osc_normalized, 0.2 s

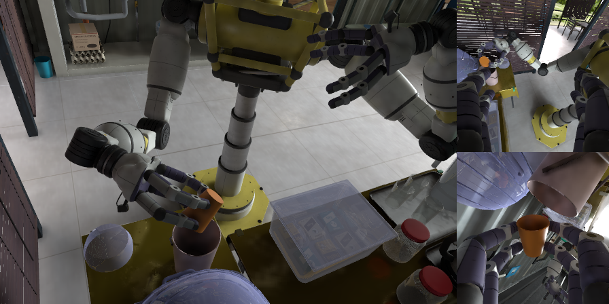R 834 -67 273, 19 96 -20, -82 5 -57, 65, tips 29 -44 234, 29 46 234, -29 40 234, -29 -39 234. L 442 202 539, 13 -86 -49, -96 -23 15, 202, tips 29 117 235, 29 -117 234, -29 -117 234, -29 117 234. Camera 1330 -9 932, -74 -2 -67, -15 98 15

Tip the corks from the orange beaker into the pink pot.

[-0.051, -0.040, 0.010, -0.161, -0.216, 0.017, 0.50, 0.000, 0.000, 0.000, 0.000, 0.000, 0.000, 0.000, 0.000, 0.000, 0.000, 0.000, 0.000, 0.000, 0.000, 0.000, 0.000, 0.000, 0.000, -1.00, 0.000, 0.000, 0.000, 0.000, 0.000, 0.000, 0.000, 0.000, 0.000, 0.000, 0.000, 0.000]
